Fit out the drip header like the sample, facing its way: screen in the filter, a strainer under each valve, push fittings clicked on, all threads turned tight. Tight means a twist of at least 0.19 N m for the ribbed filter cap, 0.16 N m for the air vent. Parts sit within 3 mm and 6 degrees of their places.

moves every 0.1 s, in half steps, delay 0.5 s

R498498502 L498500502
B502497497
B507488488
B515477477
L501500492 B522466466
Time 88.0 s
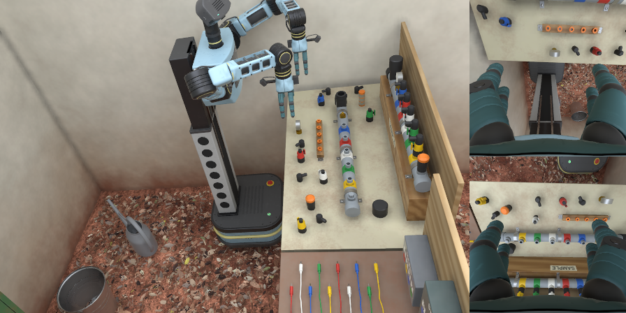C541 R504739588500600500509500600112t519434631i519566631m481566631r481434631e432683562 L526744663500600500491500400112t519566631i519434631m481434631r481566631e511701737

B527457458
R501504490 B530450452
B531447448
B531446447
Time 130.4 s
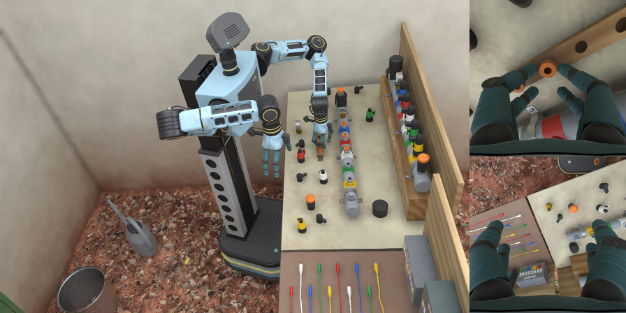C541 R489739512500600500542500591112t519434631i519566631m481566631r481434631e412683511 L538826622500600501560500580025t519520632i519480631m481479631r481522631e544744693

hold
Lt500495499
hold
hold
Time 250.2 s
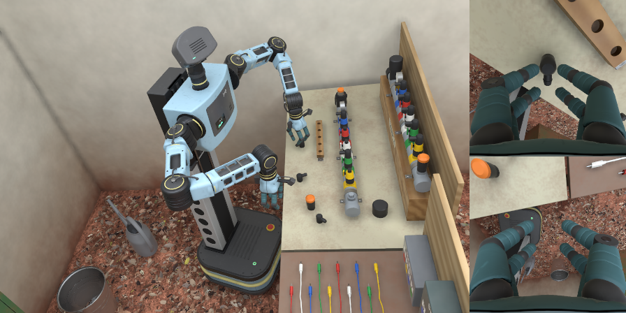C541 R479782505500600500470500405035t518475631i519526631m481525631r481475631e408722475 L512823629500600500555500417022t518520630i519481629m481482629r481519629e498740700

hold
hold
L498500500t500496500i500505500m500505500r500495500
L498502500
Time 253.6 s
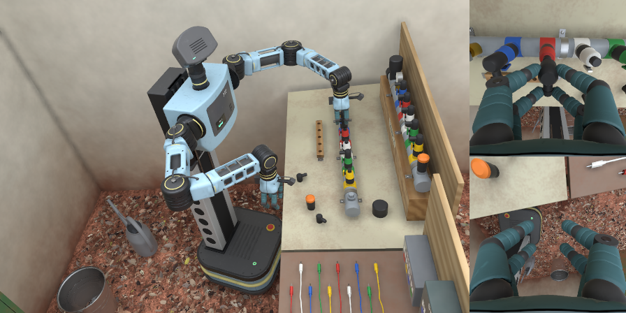C541 R479782505500600500470500405035t518475631i519526631m481525631r481475631e408722475 L559788610500600500489500401017t519517630i519484631m481488630r481513631e516734674

L500530502
L498528502
L498520502
hold
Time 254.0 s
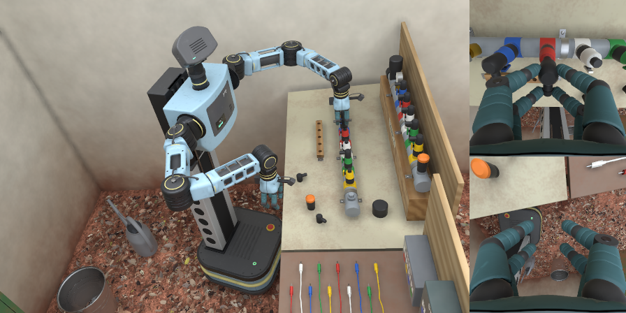C541 R479782505500600500470500405035t518475631i519526631m481525631r481475631e408722475 L559789610499600500489500401017t519517630i519484631m481488631r481513631e516734674

hold
Lt500488496i500520491m500519491r500481491
Lt500486495i500523489m500521489r500478489
Lt500485494i500525488m500523488r500476488
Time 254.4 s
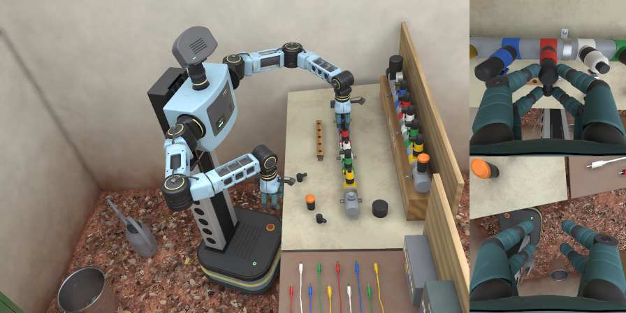C541 R479782505500600500470500405035t518475631i519526631m481525631r481475631e408722475 L559794611497600501489501401017t519517630i519484631m481488631r481513631e517736673

L498504502t500476488i500536477m500535477r500465477
L498506502t500469482i500545465m500543465r500457464
L498510502t500469481i500545463m500543463r500456463
L498516502m500543463
L498522502i500545463
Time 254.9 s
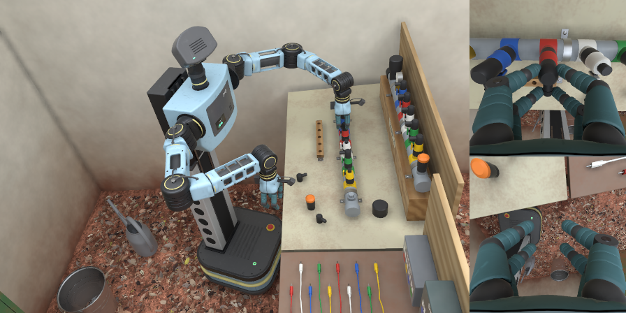C541 R479782505500600500470500405035t518475631i519526631m481525631r481475631e408722475 L559795610497600501489501401017t519517630i519484631m481488631r481513631e516736673

L498528502
L498530502
hold
hold
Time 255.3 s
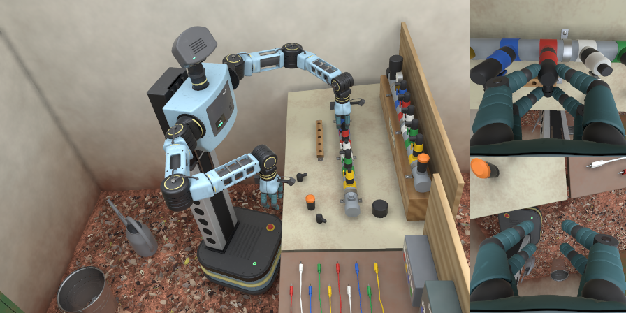C541 R479782505500600500470500405035t518475631i519526631m481525631r481475631e408722475 L559795610498600501489501401015t519516629i519485630m481489630r481512630e516737673

hold
L500516502
L500506504
L500500502
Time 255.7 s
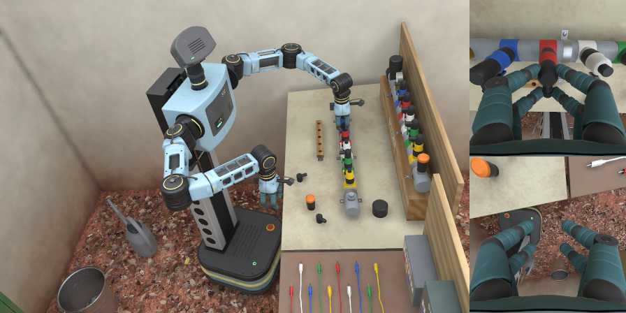C541 R478782505500600500470500405035t518475631i519526631m481525631r481475631e409722475 L559796610499600501489500401015t519515629i519485630m481489630r481511630e516737673

L500496502
L500496502
hold
hold
Lt500475487i500541472m500538471r500462471
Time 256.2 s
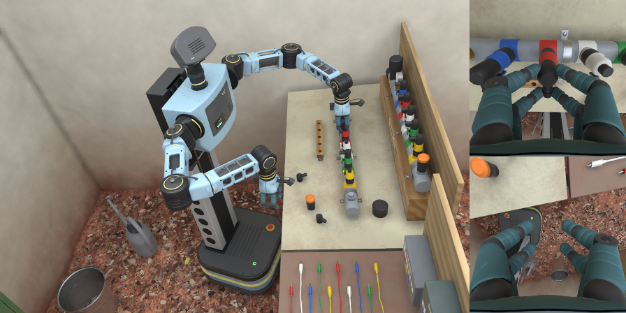C541 R478782505500600500470500405035t518475631i519526631m481525631r481475631e409722475 L559796610499600501489501401015t519515628i519484630m481489630r481511630e516737672

Lt500479491i500535479m500533478r500467478
L496496502
Lt499478490
L496496502
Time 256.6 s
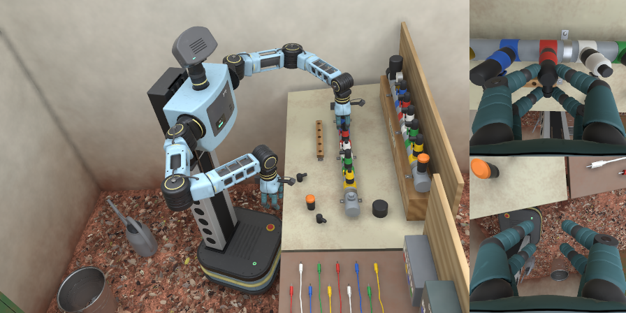C541 R479782505500600500470500405035t518475631i519526631m481525631r481475631e408722475 L559796610498600501489501401015t519515629i519484630m481489630r481511630e516737673

Lt500475487i500539474m500537473r500463472
Lt500472484i500543469m500540468r500459467
Lt500469482i500545465m500543463r500457463
hold
L496496502500500502500t499476488i500537476m500536475r500464475
L496498502t500492497i500514495m500514494r500486494
Lt500501500i500499500m500499500r500501500
L496500502t500503500i500497500m500497500r500503500
Lt500505500i500495500m500495500r500504500
Lt500508501i500493500m500488500r500512500
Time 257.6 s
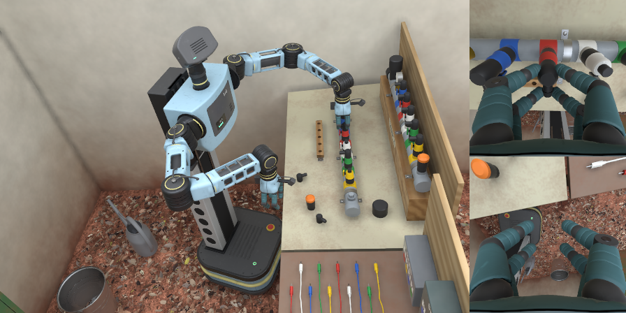C541 R479782505500600500470500405035t518475631i519526631m481525631r481475631e408722475 L559795610497600501489501401015t519516629i519484630m481489630r481511630e516737673

L498496502t500508501i500493500
L498476502t500503501i500496500m500493500r500508500
L498448502r500503500
L490410497500498500500
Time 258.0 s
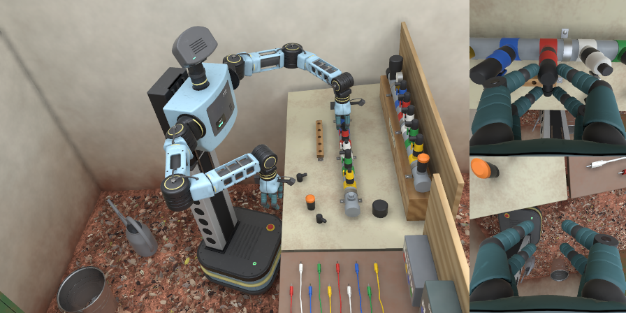C541 R479782505500600500470500405035t518475631i519526631m481525631r481475631e408722475 L559795611497600501489500401021t519519629i519481630m481485631r481515631e516737673

L479388488500494500500
L445412466500488498500t499500501
L412456442500484498500
L387510428500482498500
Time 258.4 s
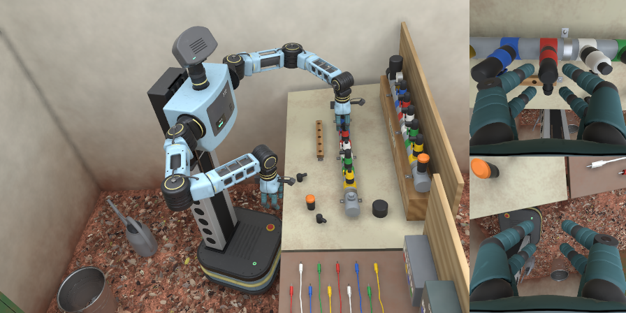C541 R479782505500600500470500405035t518475631i519526631m481525631r481475631e408722475 L559794611496600501489501401035t519526630i519475631m481475631r481525631e516736673

L380548423500480498500
L382574423500480500500
L383588425498482500500
L387598428498482500500
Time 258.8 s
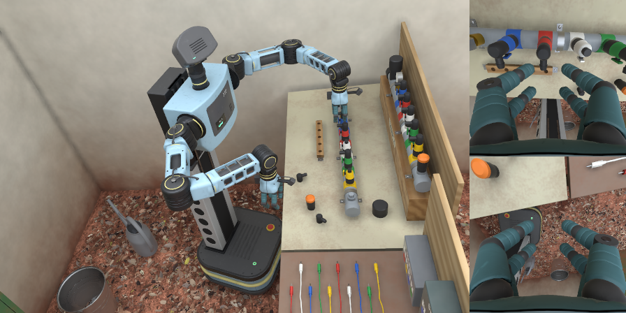C541 R479782505500600500470500405035t518475631i519526631m481525631r481475631e408722475 L555779608497600500493500400034t519525631i519475631m481475631r481525631e517732673

L389604430498482500500
L395608432498482498500
L400610437498484498500e493556435
L413606446498484498500e490552441
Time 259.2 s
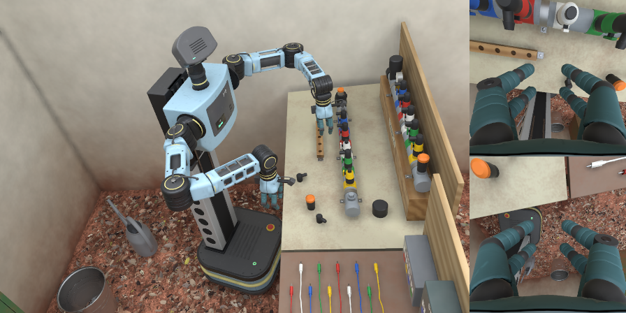C541 R479782505500600500470500405035t518475631i519526631m481525631r481475631e408722475 L536786595499600501504501400034t518525631i519475631m481475631r481525631e518735670

L430596458498486500500
L454568475498490500500
hold
L490514497
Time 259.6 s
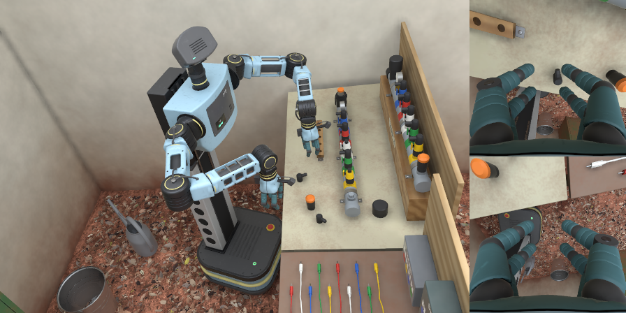C541 R479782505500600500470500405035t518475631i519526631m481525631r481475631e408722475 L519803584500600501513501401034t518525631i519475631m481475631r481525631e518743661

hold
hold
hold
hold
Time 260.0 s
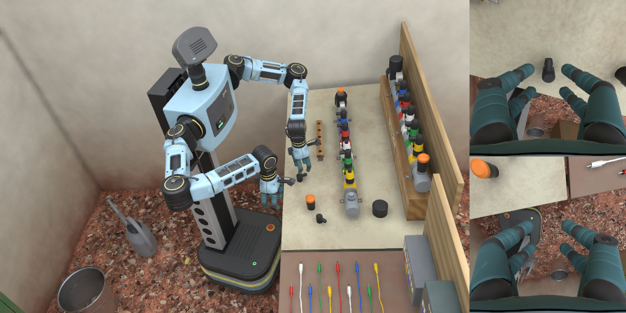C541 R479782505500600500470500405035t518475631i519526631m481525631r481475631e408722475 L509817577500600501521501402034t518525631i519475631m481475631r481525631e516751652

hold
L502500502
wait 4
L498512504t500497499i500502500m500503499r500497499
L498526504t500492498i500511498m500512497r500488497
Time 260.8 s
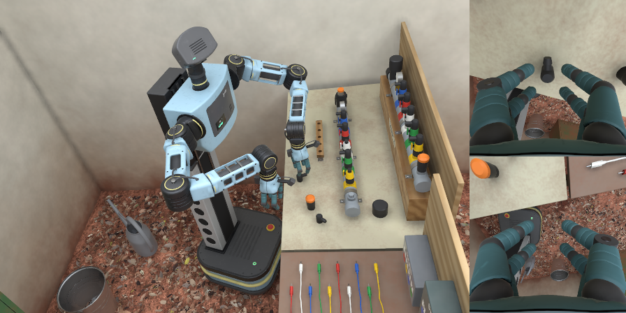C541 R479782505500600500470500405035t518475631i519526631m481525631r481475631e408722475 L509818576500600500521500402034t518525631i519475631m481475631r481525631e516752652

L498540504t500497499i500504499m500505499r500495499
L498544504t500492498i500512497m500513497r500487497
L498542504t500503502i500496502m500495502r500505502
L498534502t500504501i500495502r500506502
hold
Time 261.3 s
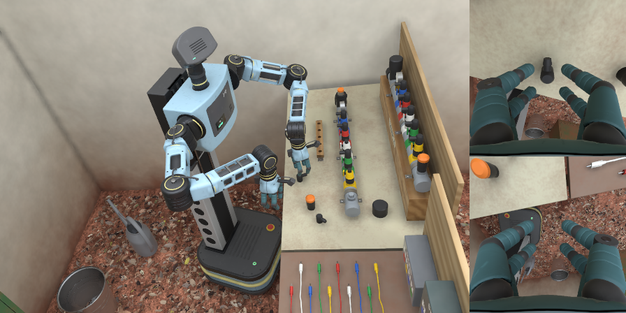C541 R479782505500600500470500405035t518475631i519526631m481525631r481475631e408722475 L509819576500600500521500402033t518525631i519475631m481475631r481525631e516752652

Lm500495501r500505501
L500504502m500498500r500502500
hold
hold
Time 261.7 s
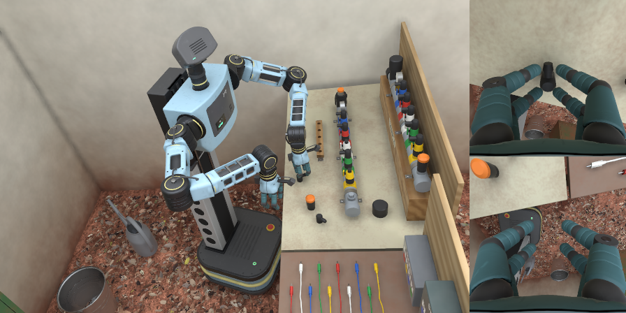C541 R479782505500600500470500405035t518475631i519526631m481525631r481475631e408722475 L509825577500600500521500402018t518518630i519484629m481485629r481515629e515754651

hold
Lt500496500i500505500m500505500r500495500
L500500502
Lt500496500i500505500m500505500r500495500
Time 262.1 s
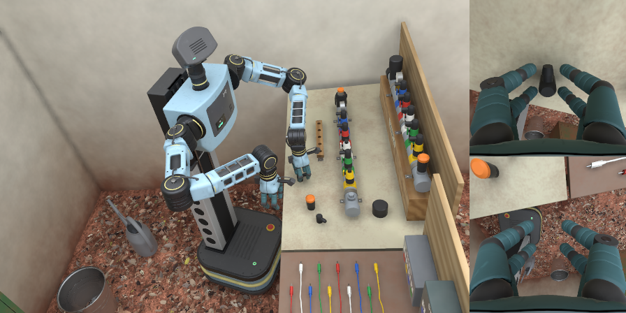C541 R479782505500600500470500405035t518475631i519526631m481525631r481475631e408722475 L509828576500600500521500402029t518523631i519477631m481477631r481523631e514756651

Lt500496500i500505500m500505500r500495500
L500500502t500496500i500505500m500505500r500495500
Lt500496500i500505500m500500499r500501500
Lt500496501i500505500m500499500r500501500
L500496502t500496501i500505500
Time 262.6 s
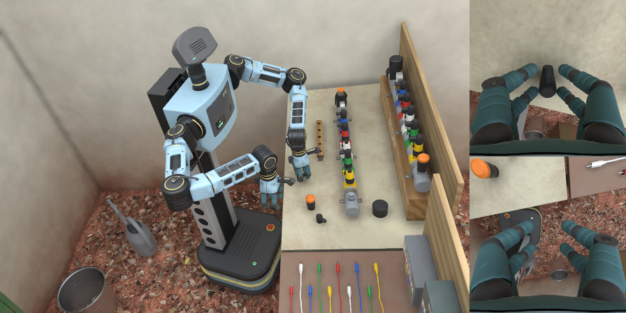C541 R479782505500600500470500405035t518475631i519526631m481525631r481475631e408722475 L509828577500600500521500402024t518520631i519480631m481480631r481520631e514756651

L498472502t500498499i500504498m500505499r500494498
L498442502t500492496i500514494m500515495r500484495
L498406502t500489494i500519490m500520492r500480492
L498380504t500488495i500519491r500480492
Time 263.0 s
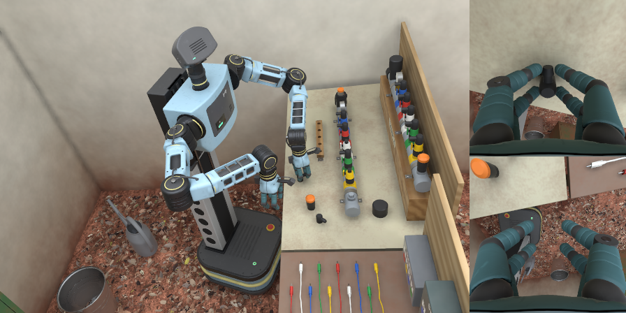C541 R479782505500600500470500405035t518475631i519526631m481525631r481475631e408722475 L509828577500600500521500402014t518516631i519486631m481482632r481518632e514756651

L496362502t500487494i500521489m500521490r500479490
L498354502t500486494i500523488m500524489r500476489
L498350502t500485493i500524487m500525488r500475488
L498350502
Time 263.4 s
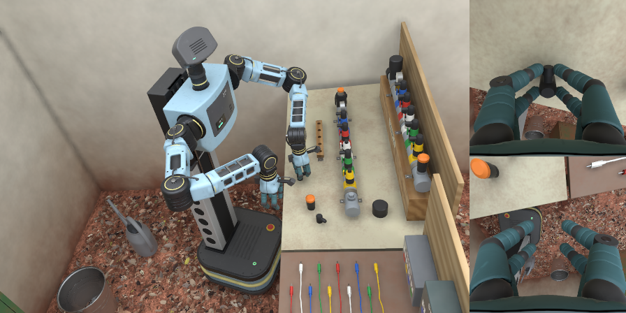C541 R479782505500600500470500405035t518475631i519526631m481525631r481475631e408722475 L509825576500600500521500402010t518514631i519488631m481483631r481518631e515754651

L498350504
L498354504
L496374504e509432489
L496402502e507430491
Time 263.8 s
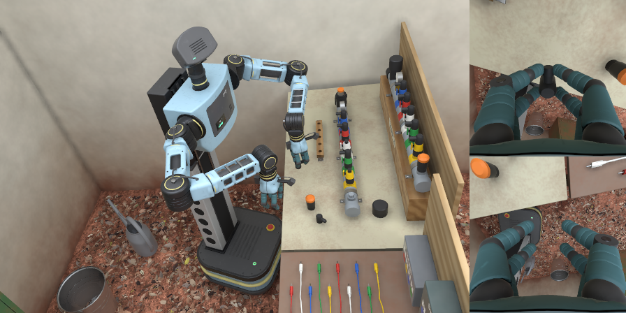C541 R479782505500600500470500405035t518475631i519526631m481525631r481475631e408722475 L509805577500600500521500402008t518513630i519488631m481483631r481517631e518747653

L498438502
hold
hold
hold
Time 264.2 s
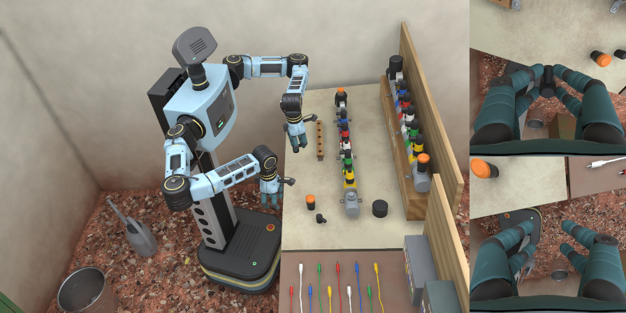C541 R479782505500600500470500405035t518475631i519526631m481525631r481475631e408722475 L509781577501600500521499402008t518513630i519488631m481483631r481517631e520737652

hold
hold
B503494495
B509484487
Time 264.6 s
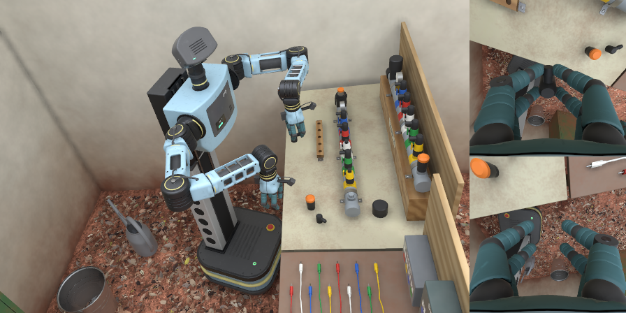C541 R479782505500600500470500405035t518475631i519526631m481525631r481475631e408722475 L508769577500600500521500402008t518513630i519488631m481483631r481517631e521728651

B516472478
B521462470
B525453463
B528448459
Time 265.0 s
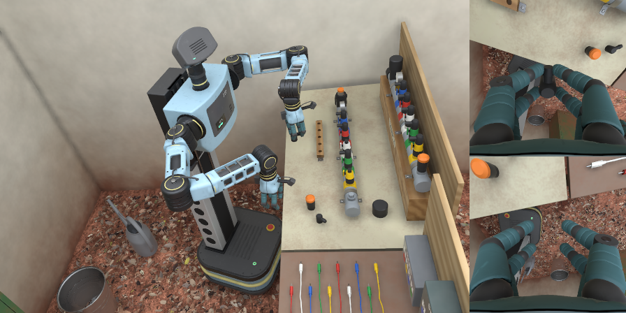C541 R479782505500600500470500405035t518475631i519526631m481525631r481475631e408722475 L508768577500600500521500402008t518513630i519488631m481483631r481517631e521728651

B530445456
B530444456
B529446458
B526451461
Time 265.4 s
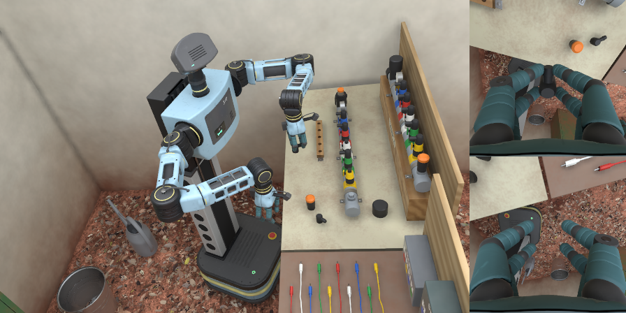C541 R473782486500600500463500407035t518475631i519526631m481525631r481475631e402722463 L508769555500600500514500401008t518513630i519488631m481483631r481517631e524728632

B522459467
B518468474
B512479483
B506490492
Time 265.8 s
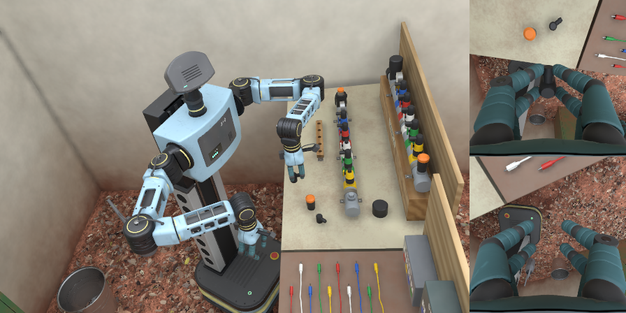C541 R458782452500600500451500413035t518475631i519526631m481525631r481475631e385722439 L501768516500600500501500400008t518513630i519488631m481483631r481517631e528728591

hold
hold
hold
hold
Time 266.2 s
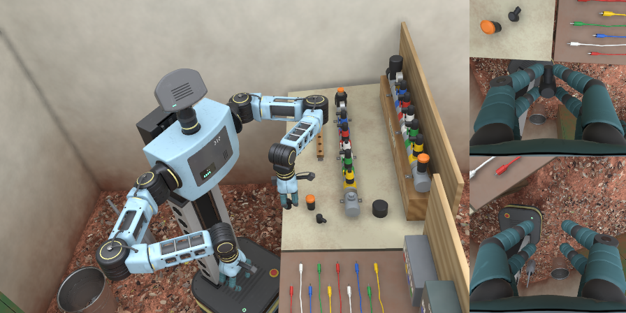C541 R444782429500600501443501418035t518475631i519526631m481525631r481475631e369722422 L493768488500600500492501400008t518513630i519488631m481483631r481517631e527728559

hold
hold
hold
hold
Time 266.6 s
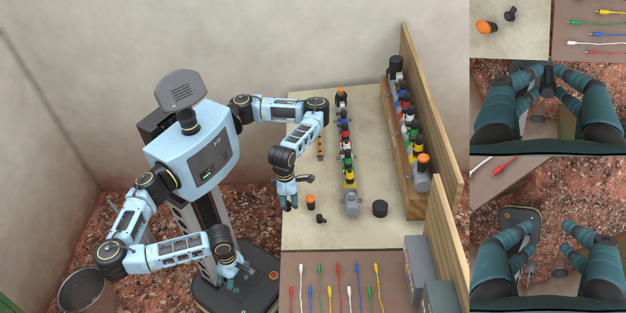C541 R444782428500600500443500418035t518475631i519526631m481525631r481475631e367722420 L493768488500600500491500400008t518513630i519488631m481483631r481517631e527728555

L509500513500474500500
L520504522500446500500
L538508542500416500500
L554512560500398500500
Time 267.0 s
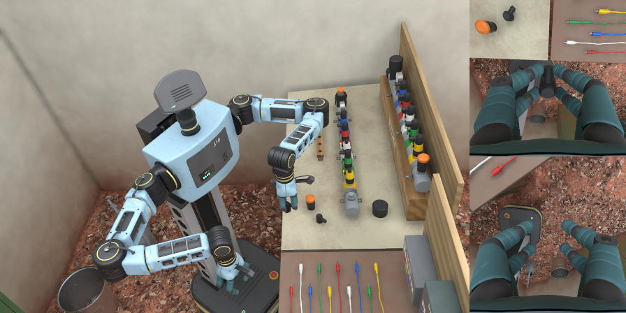C541 R443782427500600500443500418035t518475631i519526631m481525631r481475631e367722420 L493768487500600500491500400008t518513630i519488631m481483631r481517631e527728554

L568514576500388500500
L577518585500384500500
L583520589500382500500
L585520592500380500500
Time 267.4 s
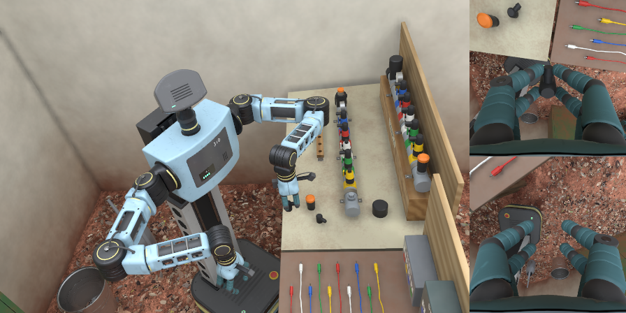C541 R443782427500600500443500418035t518475631i519526631m481525631r481475631e367722420 L495769489500600500507500400008t518513630i519488631m481483631r481517631e527728555

L586520594500380500500
L588522596502380500500
L588524596502382500500
L588526596502382500500
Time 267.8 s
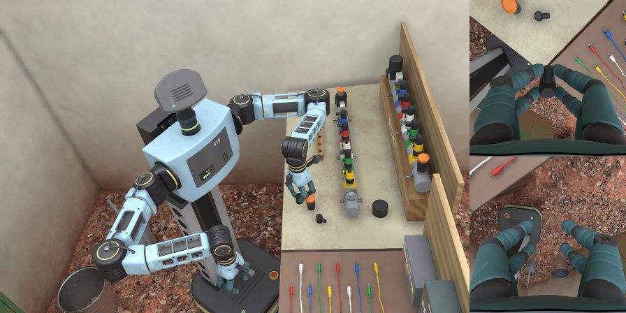C541 R443782428500600500443500418035t518475631i519526631m481525631r481475631e367722420 L506771500500600500563500423008t518513630i519488631m481483631r481517631e530730569

L588526594502382500500
L588526594502380500500
L587528592500380498500
L583530591500380498500
